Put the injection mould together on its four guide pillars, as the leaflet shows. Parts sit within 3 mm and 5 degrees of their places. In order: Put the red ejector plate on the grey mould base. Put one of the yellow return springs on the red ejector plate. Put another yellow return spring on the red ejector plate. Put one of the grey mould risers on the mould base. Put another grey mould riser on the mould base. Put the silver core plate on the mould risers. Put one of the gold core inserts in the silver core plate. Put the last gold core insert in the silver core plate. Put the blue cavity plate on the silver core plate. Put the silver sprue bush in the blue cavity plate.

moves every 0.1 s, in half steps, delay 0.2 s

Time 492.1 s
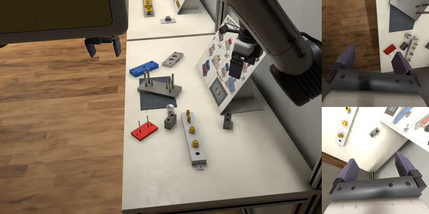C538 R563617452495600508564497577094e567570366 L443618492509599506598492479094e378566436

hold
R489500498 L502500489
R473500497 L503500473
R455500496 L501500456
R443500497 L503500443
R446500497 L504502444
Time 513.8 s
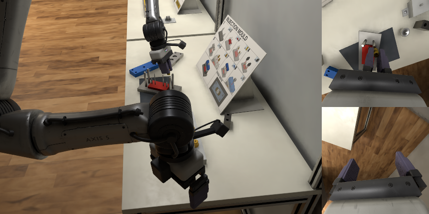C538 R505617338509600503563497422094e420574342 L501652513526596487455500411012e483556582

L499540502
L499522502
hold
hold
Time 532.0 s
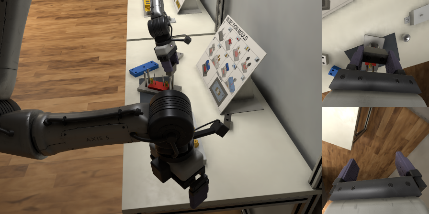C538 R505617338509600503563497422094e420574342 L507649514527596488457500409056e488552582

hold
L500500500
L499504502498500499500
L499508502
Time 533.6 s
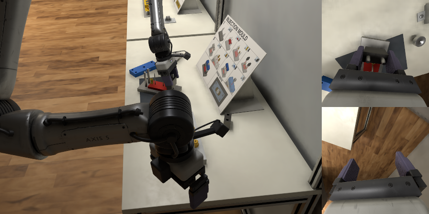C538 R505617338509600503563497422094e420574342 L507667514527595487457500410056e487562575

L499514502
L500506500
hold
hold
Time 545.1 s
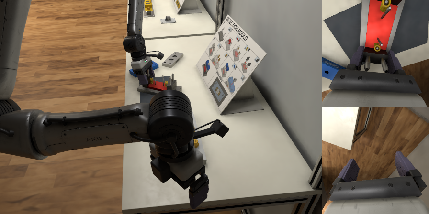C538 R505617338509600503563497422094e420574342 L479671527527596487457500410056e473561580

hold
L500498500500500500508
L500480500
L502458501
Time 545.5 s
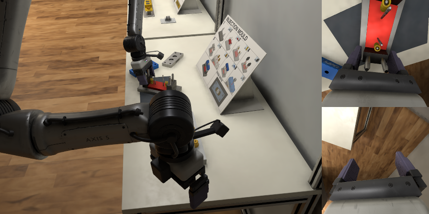C538 R505617338509600503563497422094e420574342 L479671527527596487457500410070e473561580

L505430508500496500500
L506408513500492500500
L514410530500482500500
L524426545500472500500
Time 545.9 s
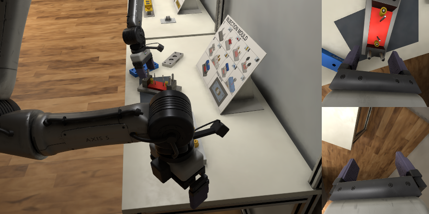C538 R505617338509600503563497422094e420574342 L479659528527596488459500409074e473555585

L527454555500466500500
L530480558500462500500
L531494560500462500500
L532498562500462500500
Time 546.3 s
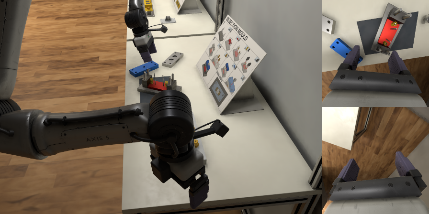C538 R505617338509600503563497422094e420574342 L484646538528596494480500402074e473541594

L529500563500462500500
L529500563501462498500
L530500561501462498500
L530500561500462500500
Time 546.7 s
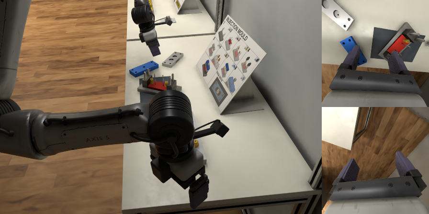C538 R505617338509600503563497422094e420574342 L491645551529596502509500400074e472535597

L528500560500462500500
L530498558500462500500
L528500560500462500500
L530500561500462500500
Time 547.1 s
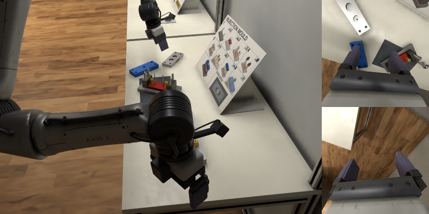C538 R505617338509600503563497422094e420574342 L496645563528596510534500406074e472530598

L528500560502462501500
L528500560502462501500
L528504560500464500500
L527512559500464500500
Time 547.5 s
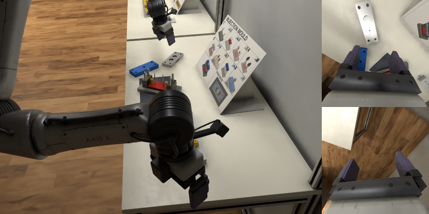C538 R505617338509600503563497422094e420574342 L504645578522596518563500422074e473528599

L524538555500466500500
L524568548500468500500
L517588534500476500500
L509598520502486501500
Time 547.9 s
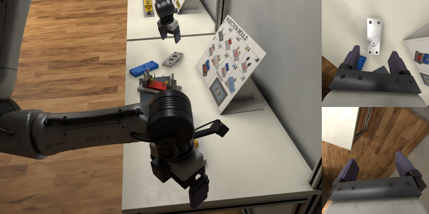C538 R505617338509600503563497422094e420574342 L509652591517596523581500442074e475530598

L504584509502494501500
L501562503
L499534502
hold
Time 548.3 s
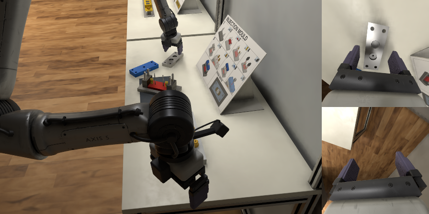C538 R505617338509600503563497422094e420574342 L512669595514596525587500450074e478547589

hold
hold
L500518500501500498500
L500536500
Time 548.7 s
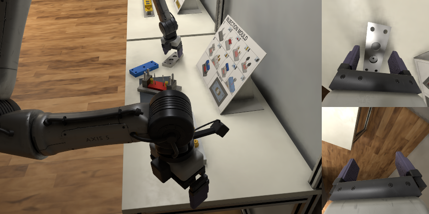C538 R505617338509600503563497422094e420574342 L512673595514596525587500450074e479551586

L499538497
L500528500
L501514503
hold
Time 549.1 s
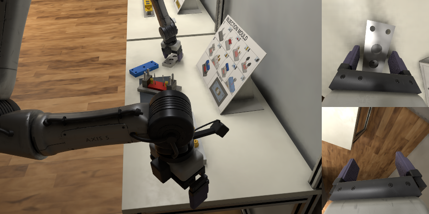C538 R505617338509600503563497422094e420574342 L512680595515596526587500450074e479557582

L500500500
L500500500500500500460
L498500499500500500460
L500500500500500500460
L500500500500500500460
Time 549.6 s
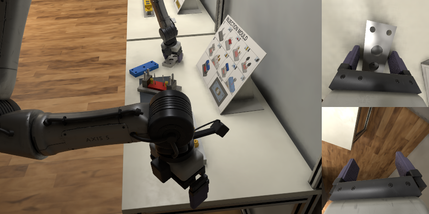C538 R505617338509600503563497422094e420574342 L512681595515596526587500450074e480559580

L500500500500500500460
L500500500500500500460
L500500500500500500490
L500500500500500500490
